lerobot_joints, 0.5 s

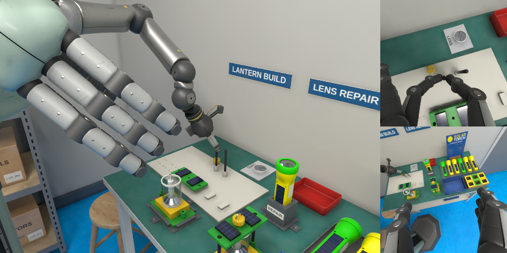R joints 114 78 -77 142 -70 11 -142, 457 -204 484, 53 43 -73, 60 -80 -3, 126, tips 0 -75 145, 23 74 147, 0 74 147, -23 74 147. L joints 91 65 -124 110 -48 -40 -118, 523 427 113, 43 27 -86, 44 -90 -7, 5, tips 0 13 145, 23 -102 130, 0 -9 146, -23 -100 132. Torso joints 841. Base. Camera 569 -464 587, -14 90 -41, 99 14 -2
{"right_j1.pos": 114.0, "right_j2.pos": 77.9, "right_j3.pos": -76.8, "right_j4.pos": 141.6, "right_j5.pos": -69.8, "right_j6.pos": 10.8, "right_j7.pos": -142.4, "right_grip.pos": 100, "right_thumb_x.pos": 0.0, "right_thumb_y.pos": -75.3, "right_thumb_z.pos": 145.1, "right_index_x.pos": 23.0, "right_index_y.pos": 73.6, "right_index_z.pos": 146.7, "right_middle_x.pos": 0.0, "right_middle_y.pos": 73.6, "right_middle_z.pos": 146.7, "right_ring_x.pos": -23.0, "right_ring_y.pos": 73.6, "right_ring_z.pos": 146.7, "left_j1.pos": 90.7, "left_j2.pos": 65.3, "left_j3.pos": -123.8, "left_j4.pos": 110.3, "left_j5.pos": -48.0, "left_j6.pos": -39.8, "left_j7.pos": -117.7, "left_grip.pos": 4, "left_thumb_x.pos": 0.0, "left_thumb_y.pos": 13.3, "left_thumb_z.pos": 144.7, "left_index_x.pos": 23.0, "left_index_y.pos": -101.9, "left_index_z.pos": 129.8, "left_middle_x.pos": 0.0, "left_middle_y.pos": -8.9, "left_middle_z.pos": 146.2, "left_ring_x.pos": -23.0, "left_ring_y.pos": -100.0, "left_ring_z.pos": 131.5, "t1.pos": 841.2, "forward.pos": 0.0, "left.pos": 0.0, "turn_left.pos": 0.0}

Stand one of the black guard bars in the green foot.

{"right_j1.pos": 114.0, "right_j2.pos": 77.9, "right_j3.pos": -76.8, "right_j4.pos": 141.6, "right_j5.pos": -69.8, "right_j6.pos": 10.8, "right_j7.pos": -142.4, "right_grip.pos": 100, "right_thumb_x.pos": 0.0, "right_thumb_y.pos": -75.3, "right_thumb_z.pos": 145.1, "right_index_x.pos": 23.0, "right_index_y.pos": 73.6, "right_index_z.pos": 146.8, "right_middle_x.pos": 0.0, "right_middle_y.pos": 73.6, "right_middle_z.pos": 146.8, "right_ring_x.pos": -23.0, "right_ring_y.pos": 73.6, "right_ring_z.pos": 146.8, "left_j1.pos": 94.9, "left_j2.pos": 67.0, "left_j3.pos": -121.2, "left_j4.pos": 116.8, "left_j5.pos": -55.8, "left_j6.pos": -39.5, "left_j7.pos": -114.9, "left_grip.pos": 0, "left_thumb_x.pos": 0.0, "left_thumb_y.pos": 4.5, "left_thumb_z.pos": 140.8, "left_index_x.pos": 23.0, "left_index_y.pos": -89.4, "left_index_z.pos": 139.4, "left_middle_x.pos": 0.0, "left_middle_y.pos": 4.9, "left_middle_z.pos": 139.9, "left_ring_x.pos": -23.0, "left_ring_y.pos": -87.2, "left_ring_z.pos": 140.7, "t1.pos": 841.2, "forward.pos": 0.1, "left.pos": -0.1, "turn_left.pos": 0.0}
